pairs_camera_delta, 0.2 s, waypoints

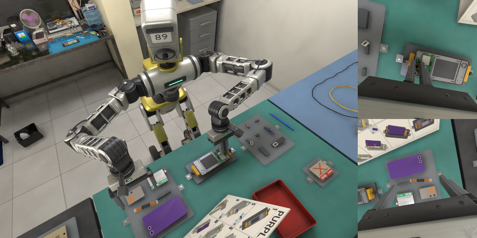R -133 259 619, 24 82 51, -86 43 -28, 110. L 196 135 803, 23 81 54, -86 43 -28, 11. Base. Camera 763, -7 -64 -76

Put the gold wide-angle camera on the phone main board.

R: position x=+0 y=+0 z=+0 | L: position x=+1 y=+0 z=+1 grip=+7 | base forward=+0 left=+0 turn_left=+0.0
